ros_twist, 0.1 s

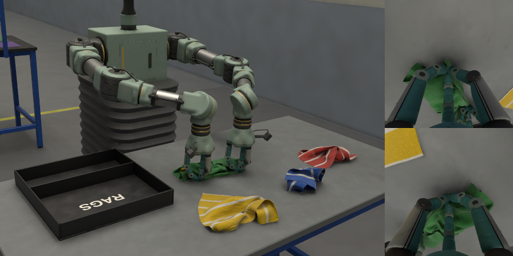R 617 -74 15, 1 1 -100, -100 -7 -1, 2, tips 0 -6 147, 8 7 147, -9 6 146. L 636 79 15, 0 -1 -100, 100 0 0, 0, tips 0 5 147, 9 -6 147, -7 -5 146. Base. Camera 1646 -884 655, -75 57 -34, 59 81 4

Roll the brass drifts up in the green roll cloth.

right_twist: {linear: {x: 0.001, y: 0.000, z: 0.009}, angular: {x: 0.00, y: 0.00, z: 0.00}}
right_gripper: {position: 0.032}
right_thumb: {thumb_x: 0.000, thumb_y: 0.000, thumb_z: 0.000}
right_index: {index_x: 0.000, index_y: 0.000, index_z: 0.000}
right_middle: {middle_x: 0.000, middle_y: 0.000, middle_z: 0.000}
left_twist: {linear: {x: -0.009, y: 0.000, z: 0.019}, angular: {x: 0.00, y: 0.00, z: 0.00}}
left_gripper: {position: 0.033}
left_thumb: {thumb_x: 0.000, thumb_y: 0.000, thumb_z: 0.000}
left_index: {index_x: 0.000, index_y: 0.000, index_z: 0.000}
left_middle: {middle_x: 0.000, middle_y: 0.000, middle_z: 0.000}
cmd_vel: {linear: {x: 0.000, y: 0.000}, angular: {z: 0.00}}
